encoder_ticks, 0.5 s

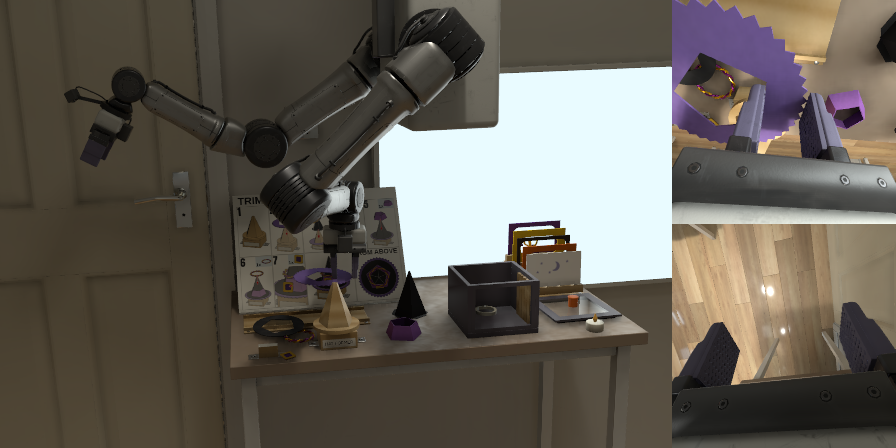R joints 52 -1 -10 72 3 -93 10, 725 -170 410, 50 0 -87, 0 -100 0, 94. L joints 48 0 -114 105 42 -84 22, 190 -90 128, 3 0 -100, -99 10 -3, 34. Torso joints 602. Base. Camera 399 1548 628, -11 -97 -23, -99 13 -3
2635,2037,1937,2862,2079,991,2160,94,2598,2049,753,3243,2525,1096,2296,34,602,0,0,2048

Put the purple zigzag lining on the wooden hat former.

2635,2037,1937,2862,2079,990,2160,94,2667,2170,666,3470,2432,1064,2298,32,602,0,0,2048
